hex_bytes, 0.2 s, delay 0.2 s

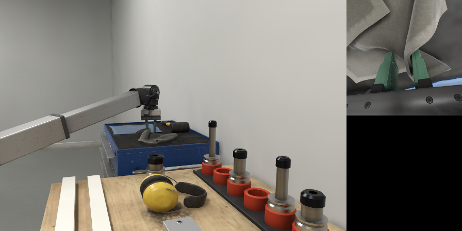R -109 263 1392, 0 100 0, -100 0 -9, 24. Camera 369, 0 14 99, 100 0 0

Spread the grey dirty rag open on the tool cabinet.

86384D7967FA8039A5B32
